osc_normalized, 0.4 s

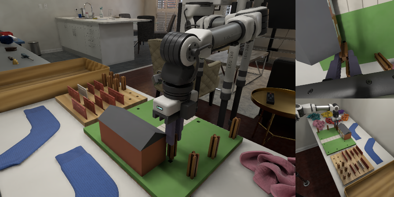R 804 269 105, 0 0 -100, -100 8 0, 17. Base. Camera 1141 483 406, -67 -60 -43, -67 74 0

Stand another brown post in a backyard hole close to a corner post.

[0.005, -0.011, -0.040, -0.005, 0.004, 0.000, 1.00, 0.000, 0.000, 0.000]
